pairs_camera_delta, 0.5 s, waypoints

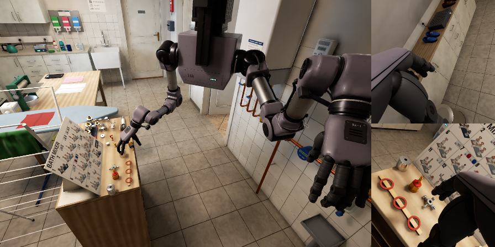R -323 145 1028, -3 82 57, -77 34 -53, 96, tips 15 -12 123, 26 105 124, 5 106 125, -11 40 76, -27 37 77. L 280 115 379, -3 82 57, 39 -51 77, 96, tips 15 12 123, 26 -105 124, 5 -106 125, -16 -106 122, -40 -102 103. Base. Camera 831, 3 -82 -57

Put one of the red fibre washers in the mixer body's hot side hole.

R: position x=-5 y=+15 z=+7 rotation rx=+0.0 ry=-0.1 rz=+0.0 grip=-4 thumb thumb_x=+0 thumb_y=+6 thumb_z=+1 index index_x=-1 index_y=-7 index_z=+1 middle middle_x=+0 middle_y=-8 middle_z=+0 ring ring_x=+0 ring_y=+0 ring_z=-9 little little_x=+0 little_y=+1 little_z=-17 | L: position x=+0 y=+0 z=+0 | base forward=+0 left=+1 turn_left=+0.0
